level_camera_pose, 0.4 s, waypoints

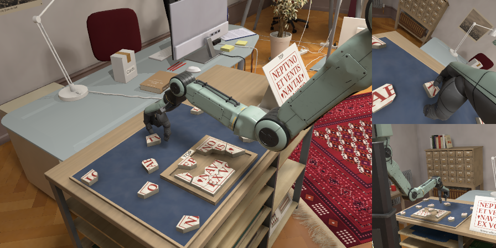R -142 700 1016, 0 100 -2, -77 1 64, 38, tips 20 16 148, 19 95 150, 8 52 89, -13 49 79. Base. Camera 777, -3 55 84, 100 5 0
R464675504500600498423501564038t500500500i500500500m500500500r500500500 B500500500

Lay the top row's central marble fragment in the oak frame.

R457676513500600500458500591038r499500500
